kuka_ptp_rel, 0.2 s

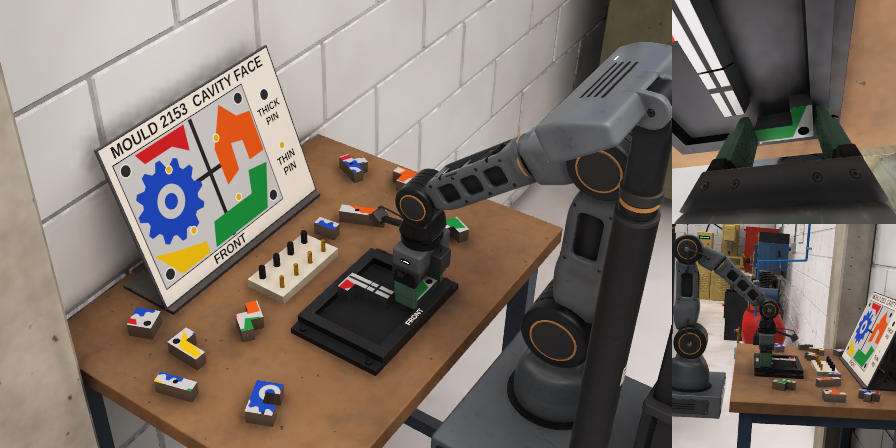R joints -2 -11 140 0 51 2, 324 9 41, 1 0 -100, 1 -100 0, 71. Torso joints 384. Base. Camera -335 1098 1165, 48 -63 -62, -80 -60 -2

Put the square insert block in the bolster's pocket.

PTP_REL {A1 0.02, A2 -0.55, A3 -0.29, A4 0.00, A5 0.82, A6 -0.02}
GRIP(80.4)
